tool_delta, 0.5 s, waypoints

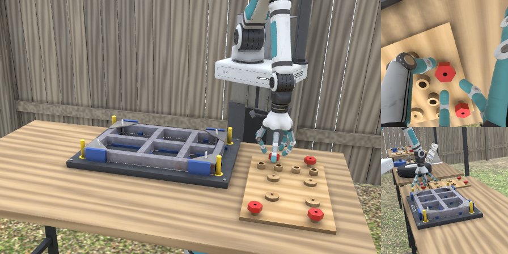R 318 558 1255, -1 100 0, 100 1 6, 56, tips 0 -36 147, 113 -37 129, 21 29 147, -21 29 147, -111 -36 131. Base. Camera 597, 1 35 94, 100 -2 0

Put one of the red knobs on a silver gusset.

R501501522499499500476t500512500i500500500m493491500r506491500l498499498 B500500500
